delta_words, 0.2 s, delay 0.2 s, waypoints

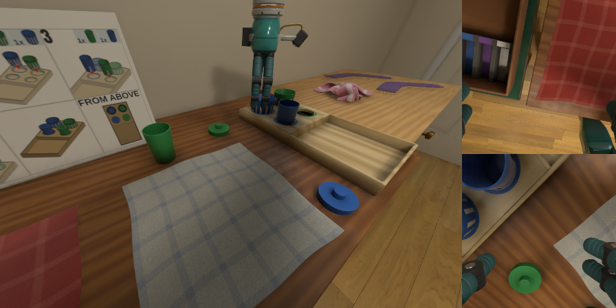R 68 129 407, -1 100 1, -8 0 -100, 85, tips 0 -51 145, 12 50 146, -12 50 146. L -418 42 -178, 0 100 0, 71 0 71, 126, tips 0 75 145, 12 -74 147, -12 -74 147. Base. Head -45 38. Camera 260, 0 62 79, 100 0 0

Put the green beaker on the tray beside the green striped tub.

R left 90 up 7 near 43 tipaway 0 open 1t500500500i500500500m500500500 L right 0 tipaway 0 B499500500 E502500
